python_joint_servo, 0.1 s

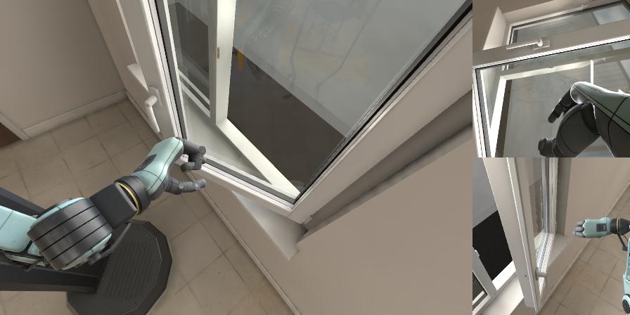R joints 4 6 141 57 -96 -77, 500 164 1239, 66 28 -69, -13 95 27, 20, tips 20 28 149, 20 82 150, 8 52 90, -13 48 80. Torso joints 802. Camera 568 -69 1687, 2 53 -85, 99 10 9
arm.servo_j([0.068, 0.101, 2.457, 0.990, -1.683, -1.340])
arm.gripper.move(0.020)
arm.move_thumb(0.020, 0.028, 0.149)
arm.move_index(0.020, 0.082, 0.150)
arm.move_middle(0.008, 0.052, 0.090)
arm.move_ring(-0.013, 0.048, 0.080)
torso.move(0.802)

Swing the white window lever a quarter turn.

arm.servo_j([0.093, 0.056, 2.379, 1.232, -1.759, -1.666])
arm.gripper.move(0.010)
arm.move_thumb(0.020, 0.033, 0.148)
arm.move_index(0.021, 0.075, 0.149)
arm.move_middle(0.008, 0.052, 0.089)
arm.move_ring(-0.013, 0.048, 0.079)
